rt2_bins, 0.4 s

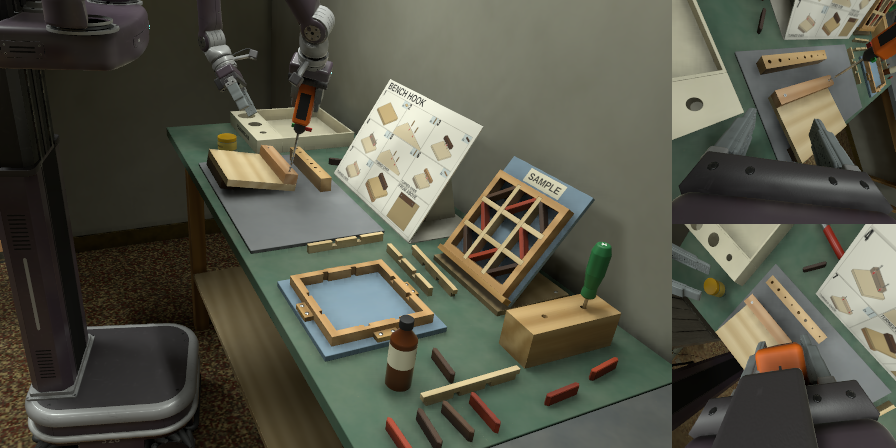R 523 -1 234, -2 44 -90, 94 -29 -17, 46. L 386 230 149, 43 -54 -72, -31 -84 45, 75. Base. Camera 333 -1431 637, 18 87 -45, 98 -16 6

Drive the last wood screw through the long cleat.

0 127 129 127 128 128 128 157 128 128 128 128 128 128 52 128 128 128
